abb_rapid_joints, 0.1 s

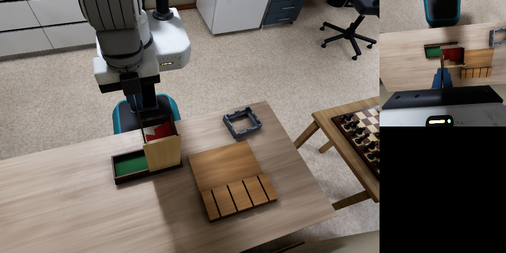R joints 2 10 115 0 54 -5, 495 -17 318, 2 0 -100, -4 100 0, 3. Torso joints 515. Base. Camera 818 1 709, -51 18 -84, 26 97 5
MoveAbsJ [2.2,9.9,114.9,0.1,54.2,-4.6], vmax, fine, tool0;
g_MoveTo 2.9;
Set_torso [514.9];
Set_base [0.0,0.0,0.0];

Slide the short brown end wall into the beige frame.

MoveAbsJ [2.2,12.7,115.1,0.2,52.3,-4.7], vmax, fine, tool0;
g_MoveTo 0.1;
Set_base [0.2,0.0,0.0];
